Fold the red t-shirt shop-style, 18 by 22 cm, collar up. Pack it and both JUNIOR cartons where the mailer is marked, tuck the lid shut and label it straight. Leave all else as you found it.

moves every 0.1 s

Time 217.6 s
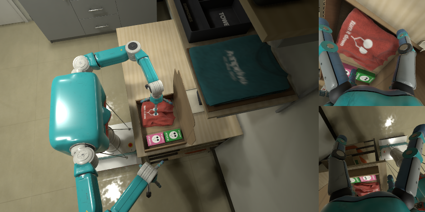C567 R487768263500600500429500570126t500427623i595500609m500573623r404500609e438713210 L496782373500600500508500600126t500573623i596500608m500427623r404500608e462731438

L500499500
hold
hold
hold
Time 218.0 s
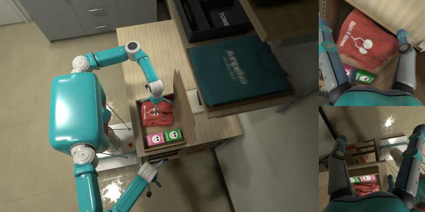C567 R487768263500600500429500570126t500427623i595500609m500573623r404500609e438713210 L496782373500600500507500600126t500573623i596500608m500427623r404500608e462731438

hold
R501498500t500505500m500495500 L499498501500500499500t500495500m500505500 B500500500
R502498500501500499500t500512500m500488500 L498497503499501498500t500488500m500512500
R504497501503499498500t500512500m500488500 L498495507498501497500t500488500m500512500
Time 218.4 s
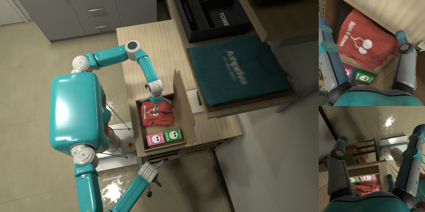C567 R488768263500600501429500570122t500432624i595500609m500568623r404500609e438713210 L496782374501600499508501600122t500568623i596500608m500432624r404500608e462731439

R506496501504499497500t500510500m500489500 L497493509498502496500t500490500m500511500
R509495501506499496500t500507500m500489500 L497491512498502494500t500493500m500511500
R512495502507498496500t500506500m500489500 L497491516497503493500t500494500m500511500
R515494503509497495500t500505500m500489500 L496489519495504491500t500495500m500511500
